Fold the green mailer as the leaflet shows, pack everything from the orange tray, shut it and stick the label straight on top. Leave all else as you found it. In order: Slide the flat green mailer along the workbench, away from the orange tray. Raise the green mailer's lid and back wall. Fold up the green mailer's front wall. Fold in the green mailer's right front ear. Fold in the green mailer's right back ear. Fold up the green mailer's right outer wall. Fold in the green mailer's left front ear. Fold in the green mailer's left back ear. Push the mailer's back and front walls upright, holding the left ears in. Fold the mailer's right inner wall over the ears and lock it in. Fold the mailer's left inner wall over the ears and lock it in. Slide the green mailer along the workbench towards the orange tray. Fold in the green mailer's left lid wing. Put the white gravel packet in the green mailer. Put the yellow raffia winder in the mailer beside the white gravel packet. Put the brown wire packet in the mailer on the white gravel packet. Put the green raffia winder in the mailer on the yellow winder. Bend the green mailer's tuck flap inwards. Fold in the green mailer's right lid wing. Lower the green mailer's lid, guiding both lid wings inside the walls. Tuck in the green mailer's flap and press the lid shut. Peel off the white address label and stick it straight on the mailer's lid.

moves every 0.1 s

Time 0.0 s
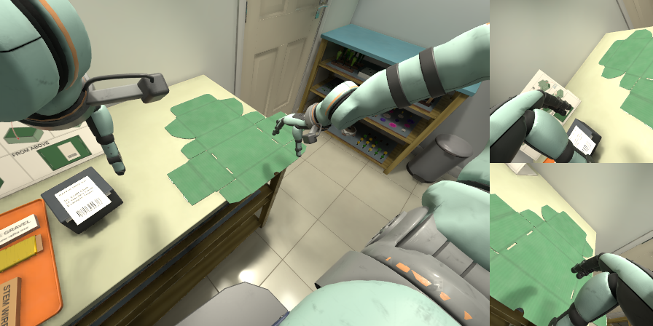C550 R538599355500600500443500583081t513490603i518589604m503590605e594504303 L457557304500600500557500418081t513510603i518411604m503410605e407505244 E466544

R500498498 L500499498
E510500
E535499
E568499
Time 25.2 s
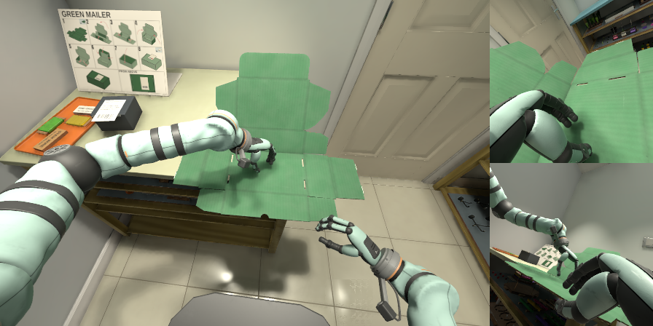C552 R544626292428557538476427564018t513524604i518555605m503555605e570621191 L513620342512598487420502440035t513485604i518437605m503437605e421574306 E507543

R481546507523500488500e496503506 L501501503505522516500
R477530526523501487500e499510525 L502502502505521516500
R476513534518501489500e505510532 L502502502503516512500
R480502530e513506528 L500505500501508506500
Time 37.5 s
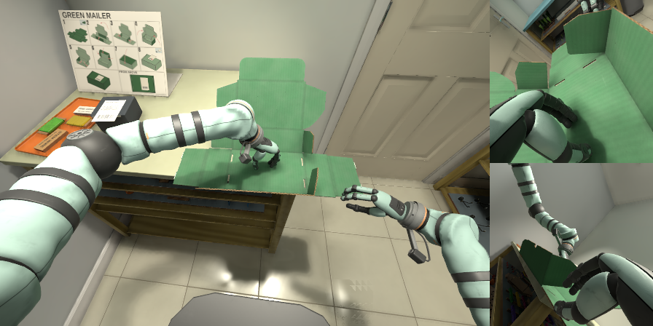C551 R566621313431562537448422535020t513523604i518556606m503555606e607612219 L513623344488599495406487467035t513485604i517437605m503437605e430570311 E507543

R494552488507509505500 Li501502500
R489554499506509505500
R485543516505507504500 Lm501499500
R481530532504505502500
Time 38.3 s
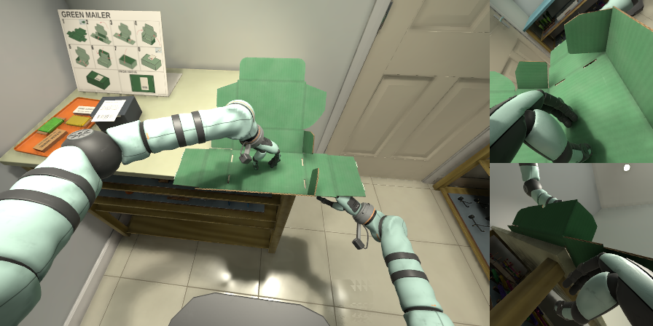C552 R558642330431551552460414531020t513523604i518556606m503555606e586622234 L514624344488599495406487468035t513485604i518437605m504437605e431570310 E507543

R516460504498492498500 Lm499499501
R506459505499489497500
R495460508498488497500 Li501502501m499498501
R486463509498488497500m501502500
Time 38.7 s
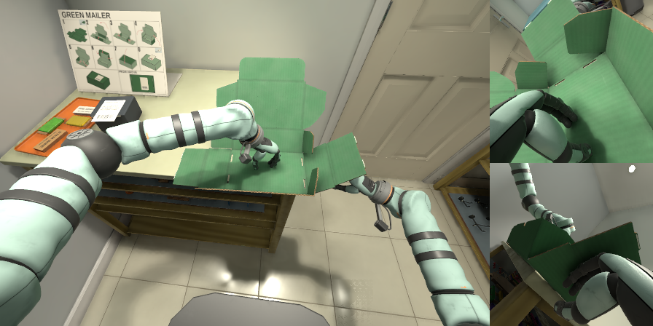C552 R559625333426555539452416526019t513523604i518556606m503554605e597615240 L513624344488599495406487467035t513485604i518437605m503438605e430570310 E507543

R481470511498487495500
R479477512497487493500
R479483512497488492500m500502500
R478488511497489490500m500503500
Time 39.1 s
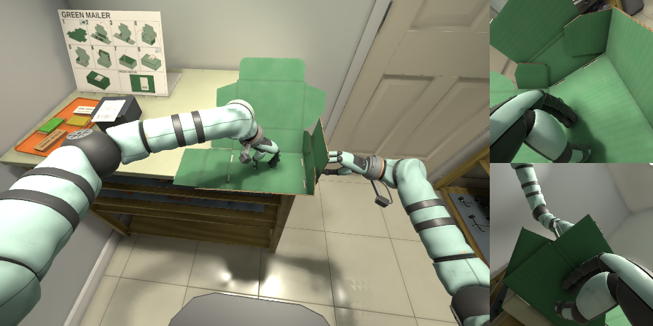C552 R551617337426563524440422520019t513523604i518554605m504555605e601608253 L513623344488599495406487467035t513485604i518437605m503437605e430570310 E507543

R477493507496492487500i499501500 Lm500498501
R478494504496496487500i499503500m499502500 Li500502501
R492486501499500497500
R509476498503502509500i500507501m499503501 Lm500497501
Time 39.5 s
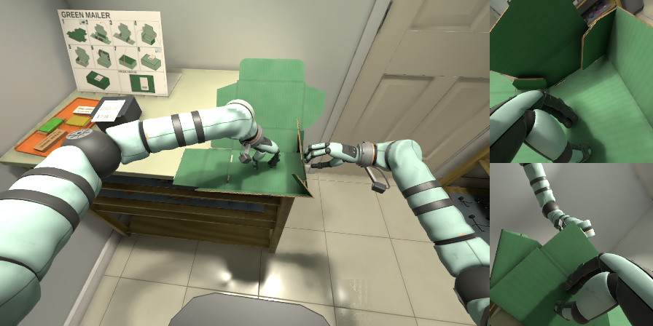C552 R545611338432571517431430518019t513523604i517553604m503556605e602603259 L513623344488599495406487467035t513485604i518437606m503437605e430570310 E507543

R522475494504505512500i500506502
R531478491503508511500i501505501m500500501
R539484488503510509500i501503501m500499500
R545491487503511507500
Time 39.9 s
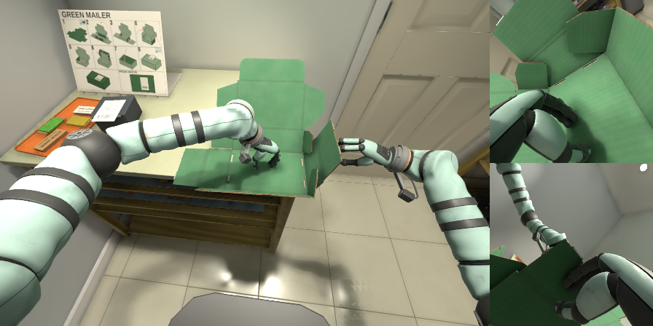C552 R561603335425559529445420522022t513523604i518558606m503557605e607605250 L513623344488599495406487467035t513485604i518437606m503437606e430570310 E507543

R549505487502511506500i500499500
R549516488502510505500i500497500e499510477
R531513493501506503500e495508488 Lm501498500
Re497503497
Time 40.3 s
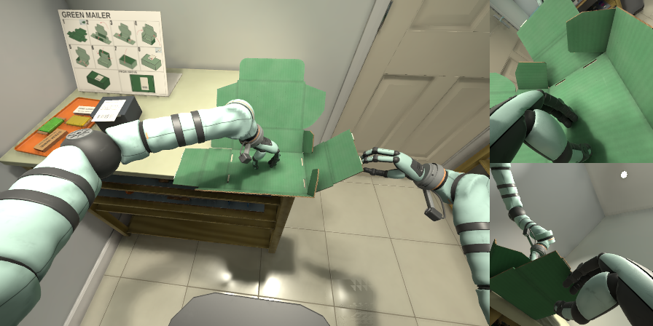C552 R577607331426554539452416526021t513523604i518556606m503556605e608608240 L513623344488599495406487467035t513485604i518437606m504436605e430570310 E507543

R500500500500501500500 Li500501500
hold
R499495499499500498500t500497500i500503499m500503500
R498473496493502491500t500493500i500508499m500507500 Lm500499500
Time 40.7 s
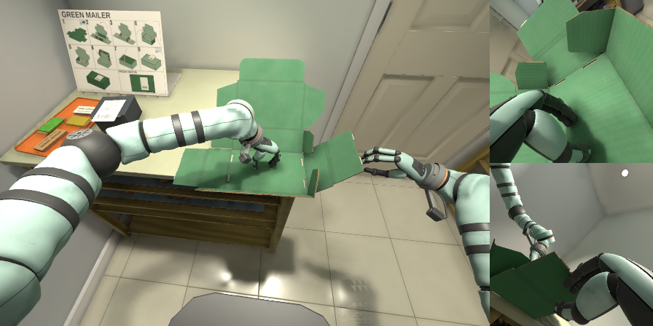C552 R578605330428557539450418528023t513522604i518557605m503557605e608608239 L513623344488599495406487467036t513485604i518437605m504436605e430570310 E507543

R494450492488505483500 L495508498
R480448493486505480500i500505500 L495499498
R466458498485505480500 L496488498
R454476506485505481500 L497482499m499501500
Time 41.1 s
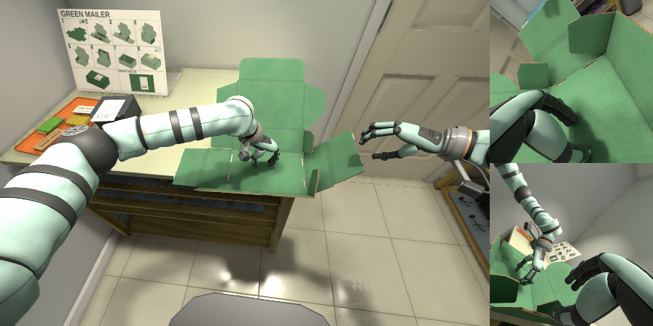C552 R568586328452583528432445548034t513516604i518563605m503563605e625588239 L512620343486599494407485468036t513485604i518438606m504435605e429568310 E507543

R446493510485505481500 L498480499t500498500i500504499m499502500
R444500512485506480500 L494466497t500496500i500507499m500505500
R444501514486506480500e478469565 L486451495t500496500i500506500m500505500
R443501515486506480500e462476570 L469459491501500496500t500496500m500505500
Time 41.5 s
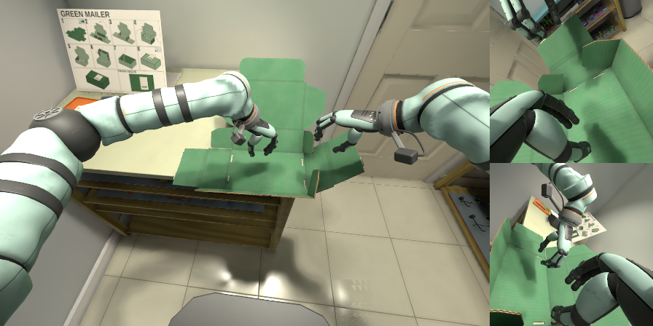C552 R547587333478597512425475562035t513516604i518563605m503563605e623570262 L509607342486599495407485467028t513482604i518443605m503439605e426559311 E507543

R441502516486506479500 L451475489502501491500t500497500m500505500
R440506515486505479500 L440489487503502487500t500497500
R444513514487505481500 L436497486504503483500t500499500m500501500
R460528509492503488500 L436499486504503482500t500496499i500504499m500501499
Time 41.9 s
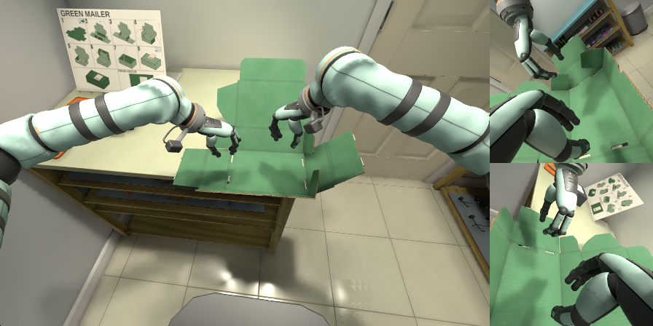C552 R522593339510599490430514570035t513516604i518563605m503563605e600559289 L483600336508600501405508470022t513479604i518445606m503443605e398560297 E507543

R477544504 L438500486504503482500t500499500i500500499m500501500
R490553501 L443503483505503481500t500498500i500502499
R497554500 L448508478505503481500t500493499i500504499m500503500
R498544499 L462520467504503482500t501488497i500508498m500504499
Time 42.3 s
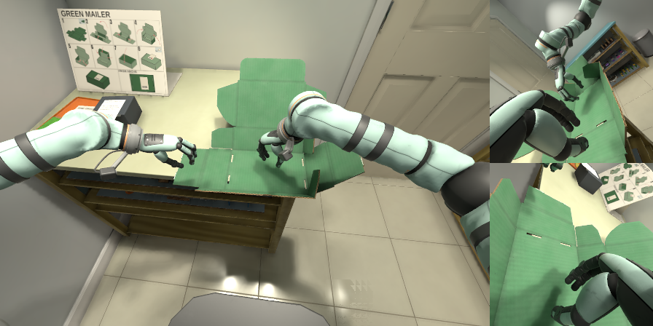C552 R518615341511599489430516570035t513516604i518563605m503563605e592571290 L460603328536593508410537477015t513475604i518448604m503445605e376563270 E507543

R498532499 L479532457504503482500t500501501i500497501m500499500
R499520499 L495537455505502481500
R500511499 L508536461505502482500t499507502m500498501
R501508498 L519528478504502486500
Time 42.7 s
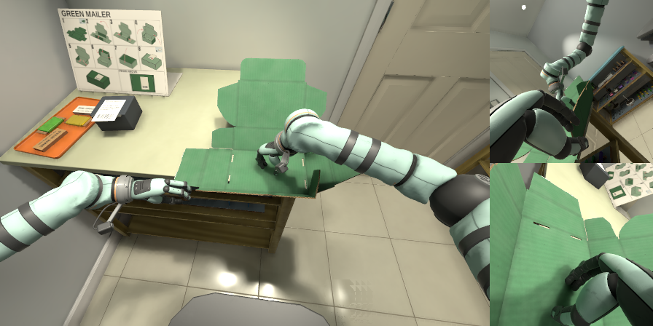C552 R517623341511599489430516570034t513516604i518563605m503563605e591577289 L461618312560579512423562484019t513476605i518445605m503444605e375582247 E507543

R502507499 L524517494502502490500
R502507499 L516508500501501495500
R502507499i500501501 L506502501
Rm501501501
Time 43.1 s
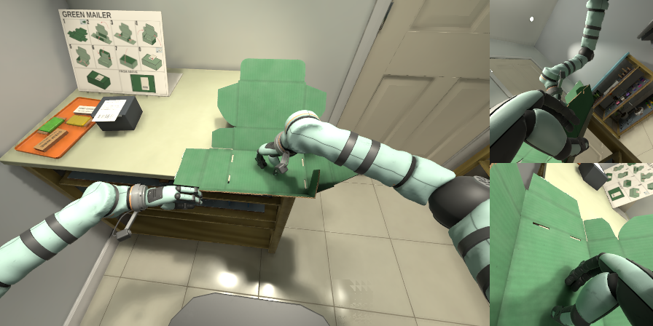C552 R517624342510599490430514570033t513516604i518561604m503562604e590578289 L466621312566574513427567486020t513477605i518444605m503445605e380593246 E507543

Rm501502501
Ri500503502
Ri500504502
Rm500503502
Ri500505501m500503501 L502499501
Ri500506501
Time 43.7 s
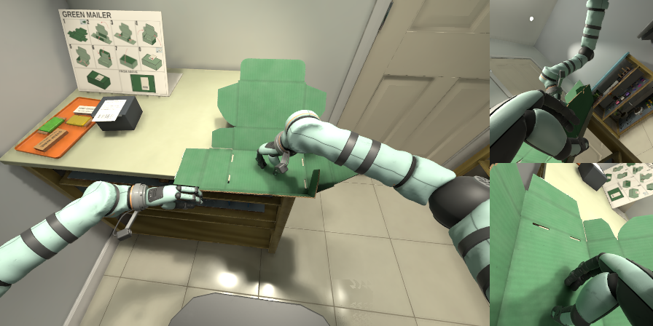C552 R517624342510599490430514570033t513516604i518561605m504563605e590578289 L467621312566574513427567486020t513477605i518444605m503445605e380593247 E507543

hold
Ri500506501m499503501
Ri500507501
L501499510
L501498527499501500500
Ri501507501 L504497538499503500500
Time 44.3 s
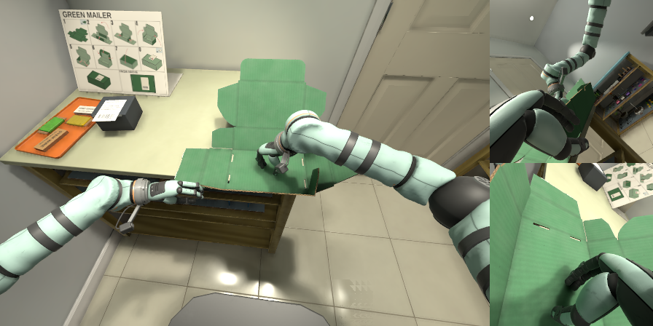C551 R517624342510599490430514570034t513516604i517562605m503563605e590578290 L467621318566574512427567486020t513477605i518444605m503445605e382594252 E507543

Ri501507501 L511496541500505500500
Ri501508501 L520494535500506500500m500499500e524508539
L529492524500507501500e525506535
Ri501509501 L535491515501507501500e524503532
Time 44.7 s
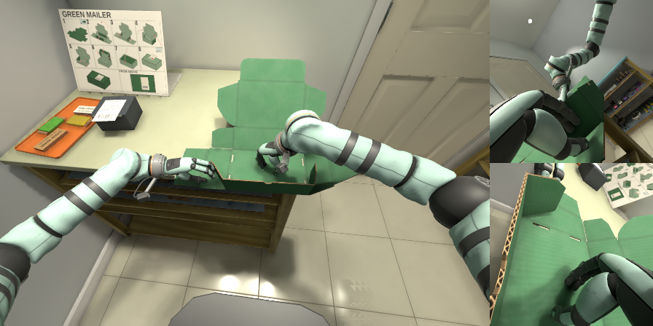C552 R517624342510599490430514570034t513516604i518561605m503563605e590578289 L475619332567574505426567493019t513477605i518444605m504445605e392597269 E507543

L538492511501507500500e524502529
L536497503500506500500
Ri501510501 L531501490500506501500
L525504480500506500500
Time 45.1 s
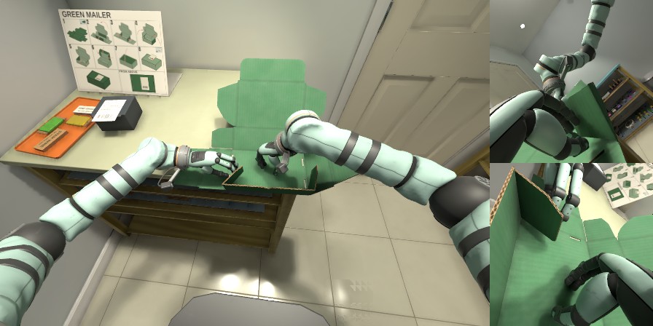C552 R517623341510599490430514570034t513516604i518562605m503563605e590578289 L490618333567574498426567501020t513477605i518445605m504444605e401599278 E507543

L518507477500506500500
Ri500510501 L503503491500502500500
Ri500511501 L484494516500495500500
L469491526498491501500
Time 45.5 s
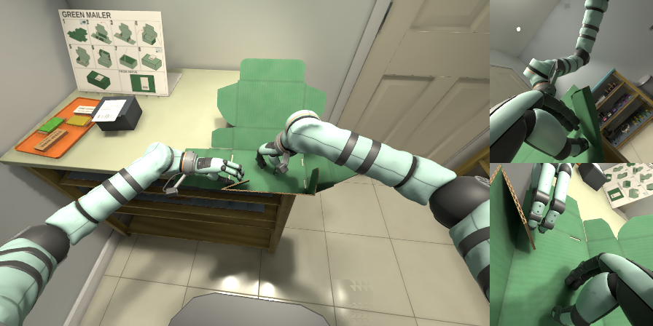C552 R517623341510599490430514570035t513516604i518562605m503564605e590578289 L491619331567574498426567502020t512477605i518444605m504444605e401600277 E507543

L461493519495491501500
L462496518493491502500e483487496
L469499526493491502500e494491503
L475501534493491502500e505497510
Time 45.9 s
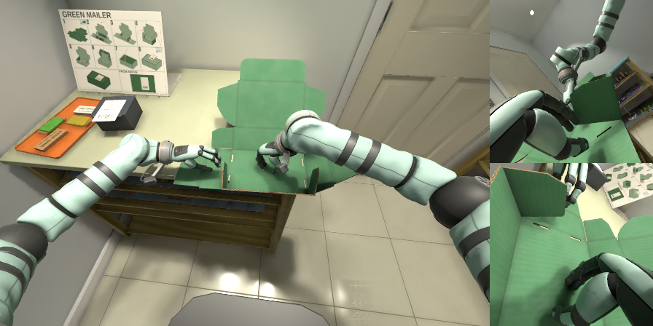C552 R517624342510599490430514570035t513516604i518562605m503564605e591578289 L475617341565576500425565486020t512477605i518444605m504444605e396595276 E507543

Ri501511501 L478502537493491502500
Rm500501501 L480501539493491503500e512495517
Ri501512501 L481502539493491503500e516496519
L486502540493491503500
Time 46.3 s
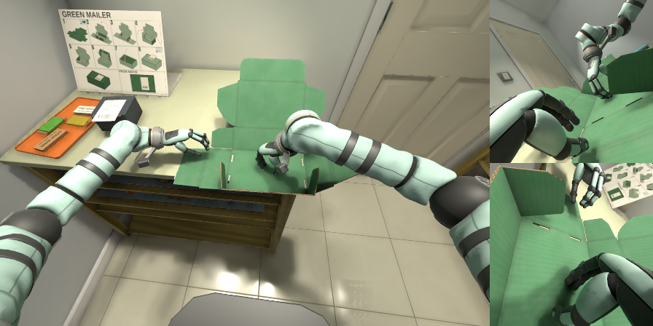C552 R517623341510599490430514570034t513516604i518562605m504564605e590578289 L465618357563578500426560469020t512477605i518444605m504444605e401593283 E507543

L495502542493491503500
L502502545494491502500
L506503546496493502500
Ri500513500 L514503533498497502500
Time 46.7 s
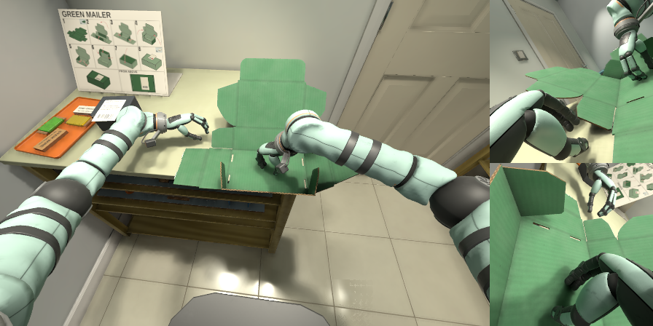C552 R517623341510599490430514570034t513516604i518562605m504564605e590578289 L464620377562579499430555455020t512477605i518444605m504444605e415586298 E507543

L527502511
L524500493
L509499481
Ri500513501 L499499474
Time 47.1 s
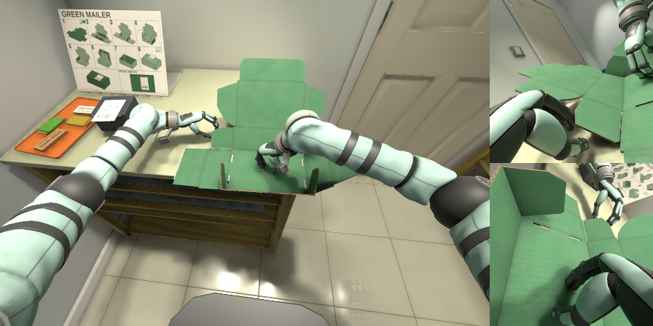C552 R517623341510599490430514570035t513516604i518563605m504564605e590578289 L471620376560580500429553454020t512477605i517444605m504444605e416588297 E507543

Ri500513501m499500501 L497500472500501499500e478516477
L500498469500503499500
Ri500514501 L505495464500506498500i500502500
Rm500500501 L514492467502508497500
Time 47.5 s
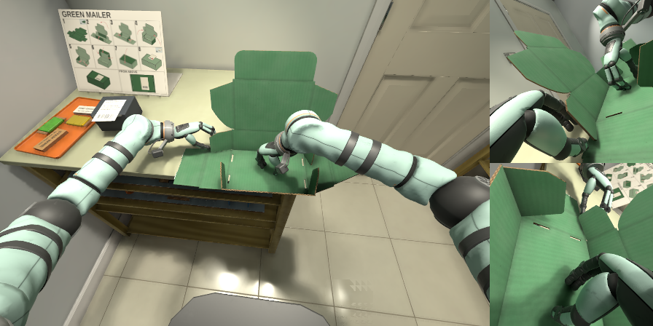C552 R517623341510599490430514570035t513516604i518562605m503564605e590578289 L472619362561579497428555457020t512477605i517444605m504444605e406594286 E507543

L525490478505509497500i501502500
L533490487507509497500
L536492491508509497500
L535497498508508497500i500499500
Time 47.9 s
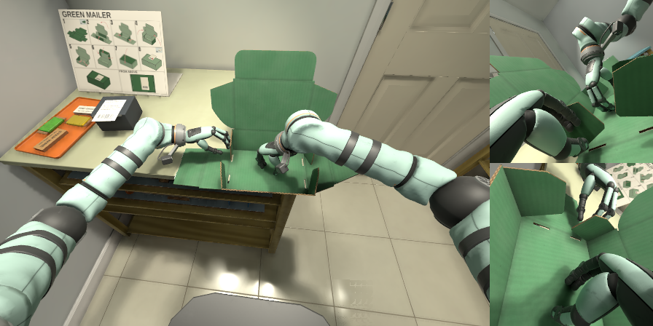C552 R517623341510599490430514570035t513516604i518562605m503564605e590578289 L485615355564577497426561473019t512477605i518446605m503445605e409597286 E507543

L533504509508508498500i500498500
Rm500499500 L528510516507507498500
Ri501515500 L521514519506506499500
L505506508502502500500
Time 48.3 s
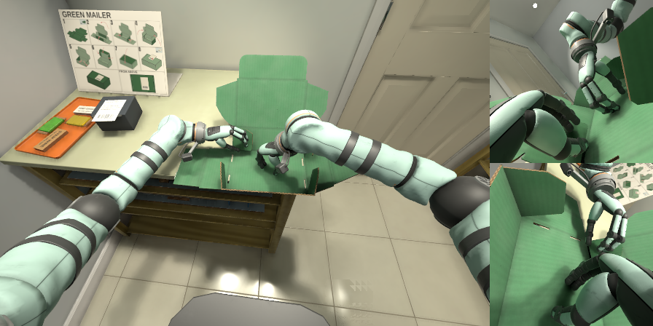C552 R517623341510599490430514570035t513516604i518563605m503564605e590578289 L497619360567575498426566488020t512477605i518444605m504445605e425597294 E507543

L482490487495495502500
Ri500515500 L464483481493492502500
L456488490e463495485
L464495499
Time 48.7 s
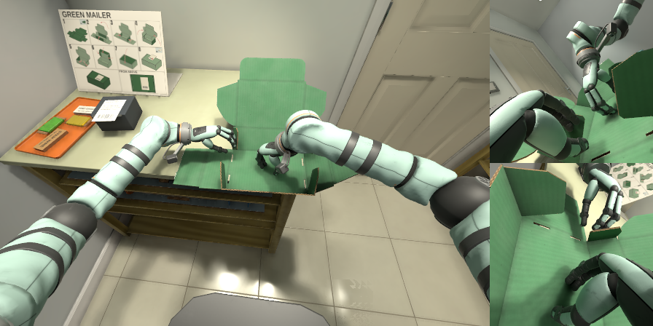C552 R517623341510599490430514570035t513516604i518564605m503563605e591578289 L484615356565576498426563479020t512477605i518444605m504444605e411597288 E507543

L483498502
hold
Ri500514501
hold
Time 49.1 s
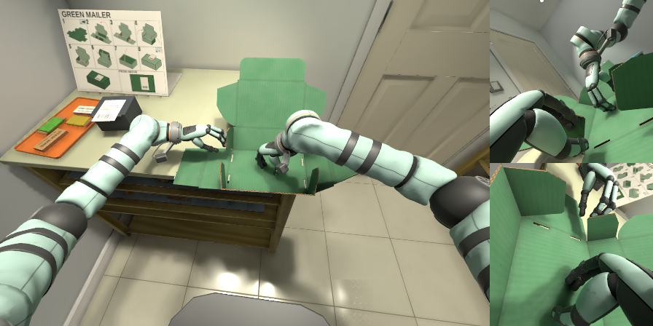C552 R517623341510599490430514570034t513516604i518563605m503562605e590578289 L479615356565576498426563479020t512477605i518444605m504444605e408596287 E507543

Le506504499
Le515513497
Rm501501501 Le522519495
Le525519496
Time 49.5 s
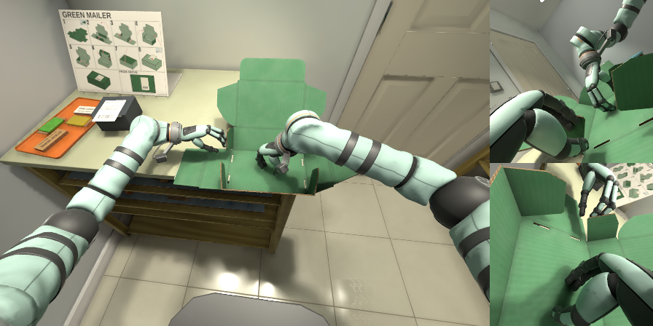C552 R517624341510599490430514570034t513516604i518563605m503562605e590578289 L479615356565576498426564479020t512477605i518444605m504444605e414601285 E507543

Le528516497
Le529514497
Ri499514501 Le522509499
Rm500502500
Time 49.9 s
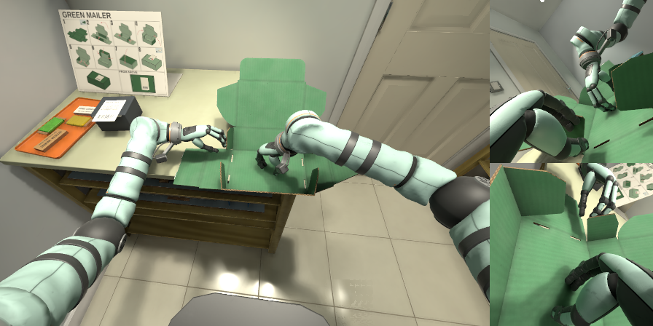C552 R517623341510599490430514570034t513516604i518563605m504562606e590578289 L479615356566576498426564479020t512477605i518444605m504444605e425608284 E507543

hold
hold
Rm499500500 L495499498490495496500t500503500i500498500m500498500
L490498495480491493500t500508500i500492500m500492500
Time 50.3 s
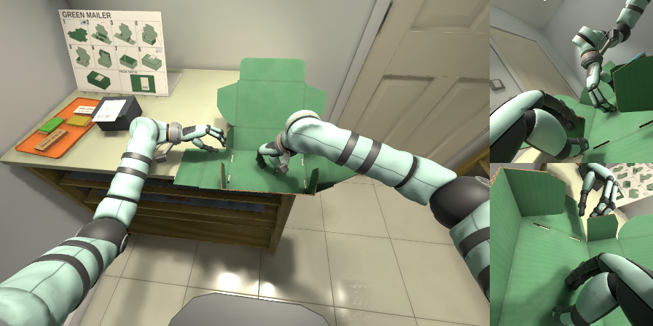C552 R517623341510599490430514570035t513516604i517563606m504564605e590578289 L479615355567574495428564473021t512477605i518444605m504444605e424608283 E507543

Ri500515500 L488497494477490492500t500513500i500487500m500487500
L488497494478489491500t500517500i500483500m500485500
L489496494478489491500t500519500i500482500m500483500
L489495495477490491500t501517500i499484500m500482500
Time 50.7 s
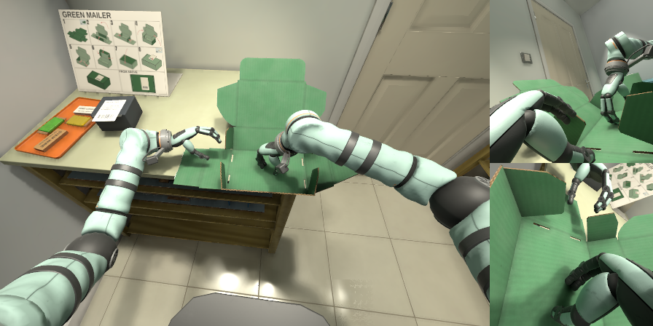C552 R517623341510599490430514570035t513516604i517563605m503564605e590578289 L474613352578560484443557441054t512494605i518426606m503428606e420611276 E507543

L490494498477490491500t501513500
Rm501499500 L492493501478489492500i500494499
L497492505478489492500
L503491508477489491500t500501500i500498500e500502496
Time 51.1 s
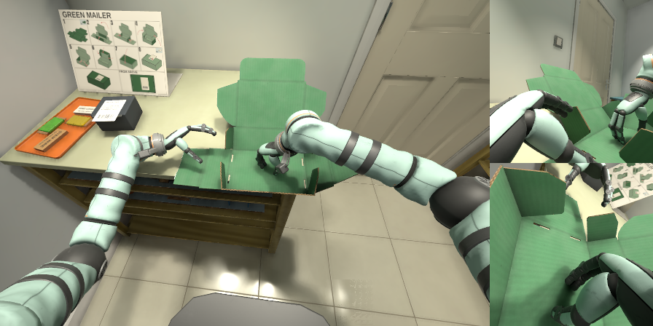C551 R517623341510599490430514570035t513516604i517563605m504563605e590578289 L471609352588543479462538416079t513507604i518416605m503415606e416612272 E507543

L508490509477489491500e502502498
Ri501515500 L512489509478489492500
L514489510478489492500
Rm499501500 L513490510478489491500
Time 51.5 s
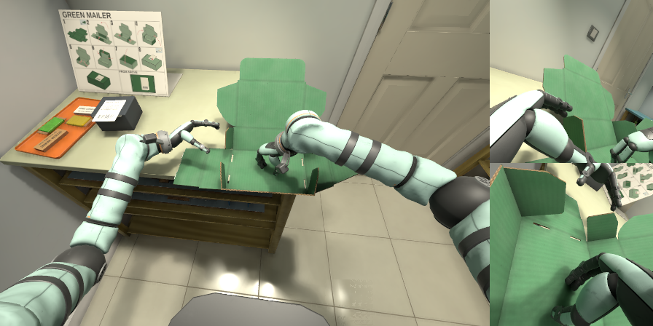C551 R517624342510599490430514570034t513516604i518563605m504563605e590578289 L476604357596524483481509402080t513507604i518414605m503415606e415613271 E507543

L513490511478489491500
Ri500515500 L514490510479490492500
L516494506487494495500
L518498501
